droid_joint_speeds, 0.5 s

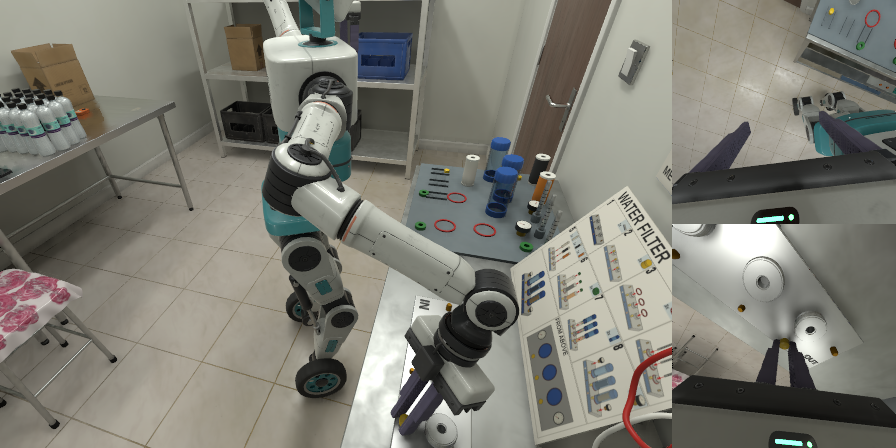R joints 86 114 -107 78 -100 86 -42, 56 -735 49, -38 -6 -92, 14 -99 0, 17. L joints 22 126 22 127 -35 99 -138, 224 298 377, 0 0 -100, 0 -100 0, 128. Torso joints 384. Base. Camera -88 -976 633, 15 79 -59, 98 -21 -3

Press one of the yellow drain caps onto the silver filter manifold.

[0.00, -0.01, 0.00, -0.01, 0.00, 0.00, 0.00, 0.77, -0.01, 0.01, 0.01, 0.00, 0.01, -0.01, 0.00, 0.00, 0.000, 0.000, 0.000, 0.000]
